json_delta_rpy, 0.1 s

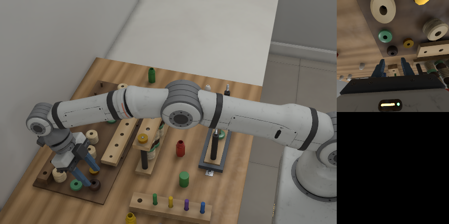R 693 150 70, -48 4 -87, -8 -100 0, 45. Base. Camera 274 777 1082, 19 -66 -72, -96 -27 -1

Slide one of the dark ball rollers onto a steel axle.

{"arm": {"position": {"x": -0.3, "y": -0.1, "z": -2.4}}}
